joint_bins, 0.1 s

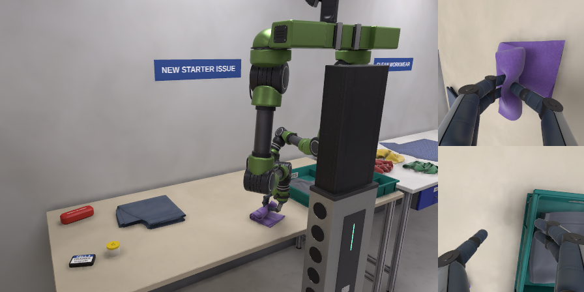R joints 8 13 80 39 -97 73, 560 -213 131, 14 0 -99, 18 -98 2, 79, tips 0 -49 146, 12 47 147, -12 47 147. L joints -57 -16 101 5 -86 70, 296 11 67, 56 13 -82, -80 -19 -57, 4, tips 0 7 142, 12 -13 146, -12 -14 146. Torso joints 811. Base. Camera -831 976 815, 82 -49 -28, -51 -86 0

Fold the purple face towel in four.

128 128 128 128 128 128 160 128 128 128 128 128 128 128 128 128 128 128 128 128 128 128 0 128 128 128 128 128 128 128 128 128 128 128 128 128
